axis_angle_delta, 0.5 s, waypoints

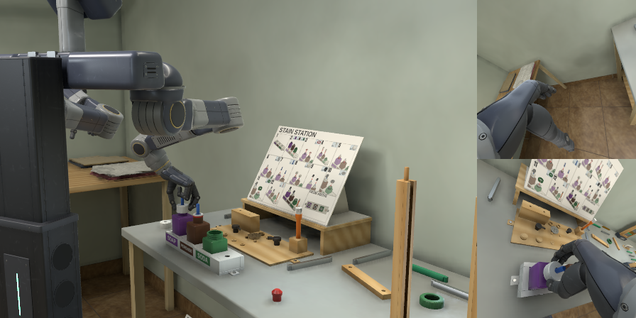R 451 -30 130, 1 0 -100, 53 -85 0, 32, tips 15 23 124, 24 70 125, 6 71 125, -10 41 57, -22 41 51. L 543 459 328, 0 0 -100, -100 0 0, 96, tips 15 12 123, 21 -106 124, 4 -106 125, -13 -107 122, -28 -104 102. Base. Camera -936 -930 564, 88 44 -17, 45 -89 0

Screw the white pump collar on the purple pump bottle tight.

right position: -0.2 0.0 -0.2; rotation: -0.01 0.01 -1.00 34.7; gripper: 1.7; thumb: 0.3 2.5 -0.8; index: -0.1 -1.1 -0.3; middle: 0.0 -1.3 -0.4; ring: -0.1 0.1 -0.1; little: 0.0 0.1 -0.1
left position: 0.0 0.0 0.0
base: 0.0 0.0 0.0
